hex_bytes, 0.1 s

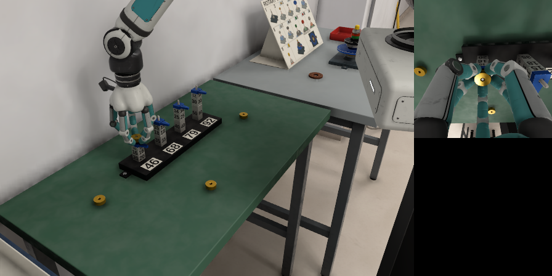R -195 507 833, 0 100 0, 100 0 -2, 24, tips 0 -19 146, 17 -5 147, 11 16 147, -13 17 147, -20 -6 148. Base. Camera 599, -1 53 85, 100 2 0

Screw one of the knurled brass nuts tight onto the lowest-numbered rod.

8008008008027FB72AD8D800800800800800800800800800800800800800800800800800800
